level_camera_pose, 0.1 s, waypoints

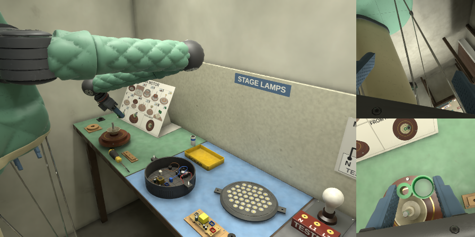R -316 507 1214, 46 82 35, 61 0 -80, 49. L -746 687 1054, 48 74 -47, 86 -50 9, 110. Base. Camera 679, -1 41 91, 100 2 0
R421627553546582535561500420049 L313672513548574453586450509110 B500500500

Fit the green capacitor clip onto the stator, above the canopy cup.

R411632552545582535561500420039 L314672513
